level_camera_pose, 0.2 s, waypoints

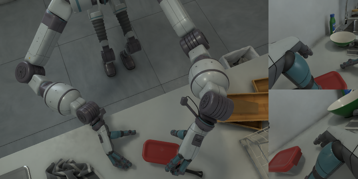R -16 1014 104, 89 42 -14, -16 -1 -99, 119, tips 22 -14 152, 30 130 154, -2 138 153. L 149 854 78, -36 93 -7, 18 14 97, 119, tips 21 14 152, 30 -128 154, 6 -130 154. Camera 1048, 0 93 36, 100 0 0
R496754276589542486484499401119t500500500i500500500m500500500 L537713269464593493518514597119t500500500i500500500m500500500

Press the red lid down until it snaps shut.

R493750276589543486484501401119t500501500m501492501 L537714269464593493518514597119t499500500i500499500
